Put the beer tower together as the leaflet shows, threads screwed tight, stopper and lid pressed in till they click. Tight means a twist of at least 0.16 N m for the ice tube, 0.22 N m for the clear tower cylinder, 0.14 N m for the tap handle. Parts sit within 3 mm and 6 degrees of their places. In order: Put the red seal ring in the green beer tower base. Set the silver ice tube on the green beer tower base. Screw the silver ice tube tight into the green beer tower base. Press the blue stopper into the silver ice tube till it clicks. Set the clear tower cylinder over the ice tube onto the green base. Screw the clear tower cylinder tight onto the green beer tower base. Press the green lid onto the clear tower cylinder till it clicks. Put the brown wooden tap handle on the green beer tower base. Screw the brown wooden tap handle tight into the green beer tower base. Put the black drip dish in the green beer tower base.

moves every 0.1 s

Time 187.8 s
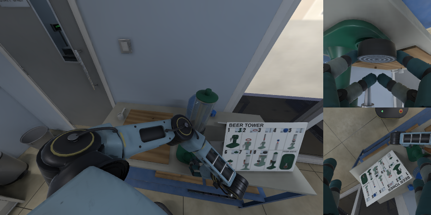C541 R588524255500600500425500567111t519434631i519566631m481566631r481434631e583498185 L546659311458565563417500445047t519531631i519468631m481492626r481508625e513580307 E541542

L486510546
L481509540
L485505524
L492502511
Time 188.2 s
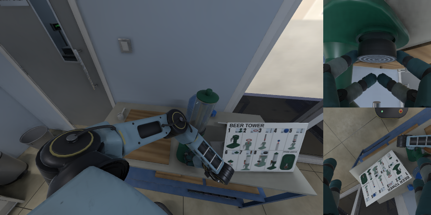C542 R588524255500600500425500567111t519434631i519566631m481566631r481434631e583498184 L541662323460564565415500448047t519531631i519468631m481492626r481508625e509579312 E541542

hold
hold
hold
hold
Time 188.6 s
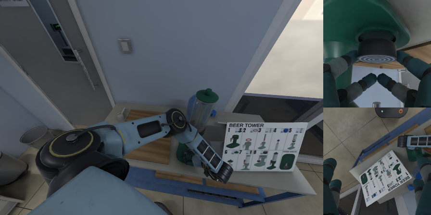C541 R588524255500600500425500567111t519434631i519566631m481566631r481434631e583498184 L541662323460564565415500448047t519531631i519468631m481492626r481508625e509579313 E541542

hold
hold
L498500501
hold
hold
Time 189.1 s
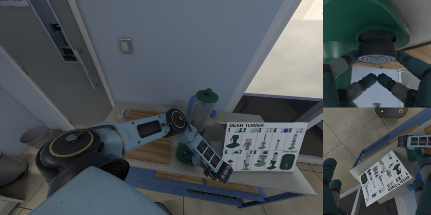C541 R588524255500600500425500567111t519434631i519566631m481566631r481434631e583498184 L541662324460564565415500448047t519531631i519468631m481492626r481508625e509579313 E541542

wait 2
L499501501
L498502501
L498504501
L498506500
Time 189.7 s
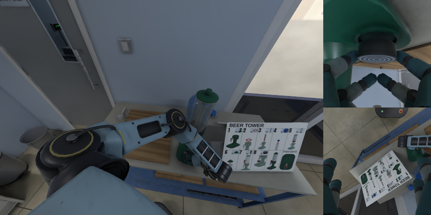C541 R588524255500600500425500567111t519434631i519566631m481566631r481434631e583498184 L541663324460564565415500448047t519531631i519468631m481492626r481508625e508580313 E541542

L499507500
L499507499
L499507499
L499506500
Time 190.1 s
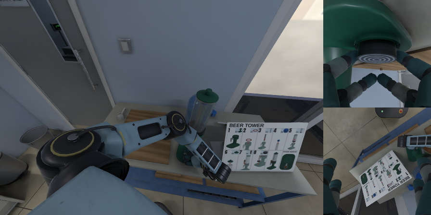C541 R588524255500600500425500567111t519434631i519566631m481566631r481434631e583498184 L541665324459564565415500447047t519531631i519468631m481492626r481508625e509581312 E541542

L499505500
hold
L499499500
hold
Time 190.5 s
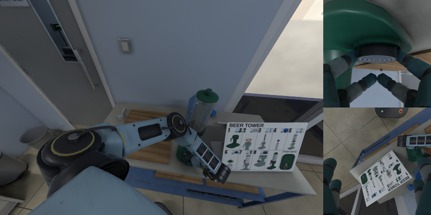C541 R588524255500600500425500567111t519434631i519566631m481566631r481434631e584498185 L541666324460564565415500448047t519531631i519468631m481492626r481508625e509582311 E541542

hold
hold
L498500500
hold
Lt500488498i500520495
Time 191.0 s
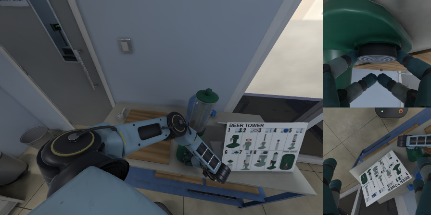C541 R588524255500600500425500567111t519434631i519566631m481566631r481434631e583498184 L541666324460564565415500448047t519531631i519468631m481492626r481508625e509582311 E541542

Lt500496500i500507499
Lt500501500i500499500m500499500r500501500
Lt500503500i500497500m500497500r500503500
L499499499t500505500i500495500m500494501r500506501
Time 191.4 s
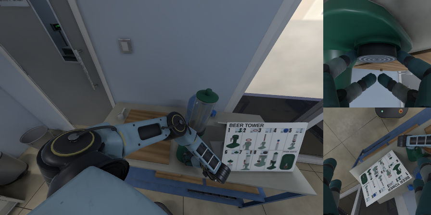C541 R588524255500600500425500567111t519434631i519566631m481566631r481434631e583498184 L541666324460564565415500448052t519534631i519466631m481491626r481509625e509582311 E541542

L503493494t500515500i500486500m500473505r500527505
L507487487i500486500m500472505r500528505
L512480479t500505500i500493500m500475504r500525504
L514477475t500497500i500501500m500485501r500514501
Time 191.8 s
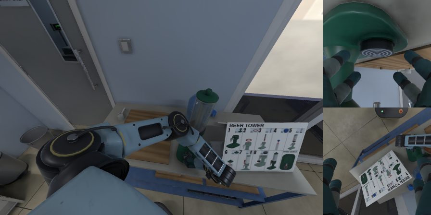C541 R588524255500600500425500567111t519434631i519566631m481566631r481434631e583498184 L544662319460564565415500448075t519545631i519454631m481464631r481536631e510580310 E541542

L515477474i500504500r500508500
L513480476r500504500
L509487484m500498500
hold
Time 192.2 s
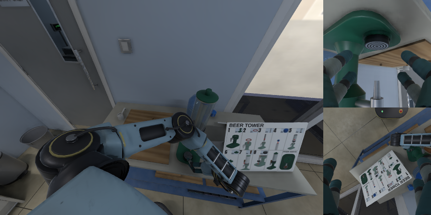C541 R588524255500600500425500567111t519434631i519566631m481566631r481434631e583498184 L548655312460564565415500448068t519542631i519457631m481459631r481541631e514578307 E541542

L500498498i500501500
hold
hold
hold
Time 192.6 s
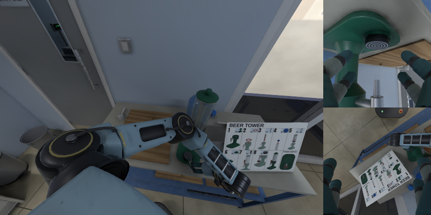C541 R588524255500600500425500567111t519434631i519566631m481566631r481434631e583498184 L548655312460564565415500448067t519542631i519458631m481459631r481541631e514578306 E541542

hold
hold
hold
hold
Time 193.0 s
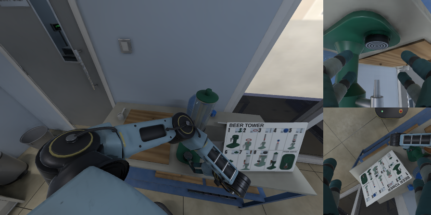C541 R588524255500600500425500567111t519434631i519566631m481566631r481434631e583498184 L548655312460564565415500448067t519542631i519458631m481459631r481541631e514578306 E541542

done
